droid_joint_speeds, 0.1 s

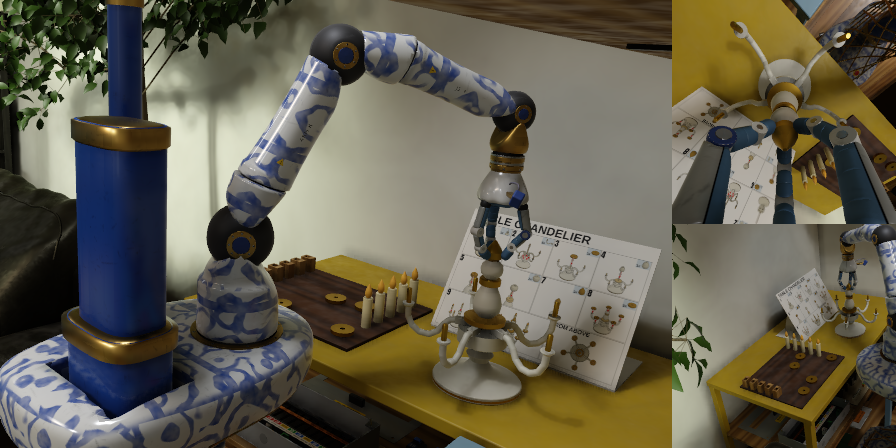R joints 40 19 3 90 -2 70 -138, 425 -285 269, 0 -1 -100, -19 98 -1, 24, tips 0 -19 146, 18 10 146, -17 11 146. Torso joints 509. Base. Camera -631 -772 582, 75 62 -25, 65 -76 7

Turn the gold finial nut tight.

[-0.27, 0.00, -0.32, 0.00, 0.11, 0.00, 2.03, 0.93, 0.000, 0.000, 0.000, 0.000, 0.000, 0.000, 0.000, 0.000, 0.000, 0.000, 0.000, 0.000, 0.00]
